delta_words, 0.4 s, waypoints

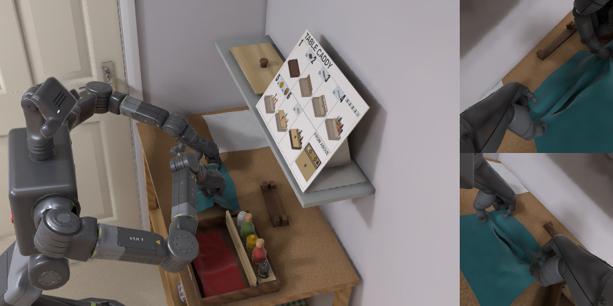R -36 1413 1464, -2 100 3, 86 0 51, 0, tips 16 39 123, 17 53 123, 7 45 63, -10 43 56, -22 42 51. L -47 1449 1636, 5 100 -3, -100 4 -4, 28, tips 15 -18 124, 15 -79 125, 6 -44 74, -10 -40 66, -22 -39 60. Base. Camera 1468, 1 64 77, 100 -2 0

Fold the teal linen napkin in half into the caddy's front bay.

R right 0 open 1t500508497i501493497m500500500r500500500l501499501 L left 11 down 3 near 2 tipleft 1 open 2t500502500i500500500m500500500r500500500l500500499 B500500500
